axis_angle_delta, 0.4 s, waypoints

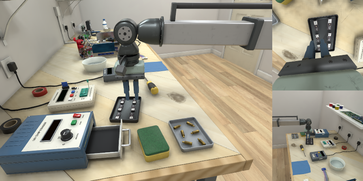R 826 510 65, 0 1 -100, 82 57 0, 21. Camera 498 894 365, 55 -68 -49, -80 -60 -7

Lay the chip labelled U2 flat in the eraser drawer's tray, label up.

position: 0.1 0.1 -4.6; rotation: -0.16 -0.26 -0.95 0.5
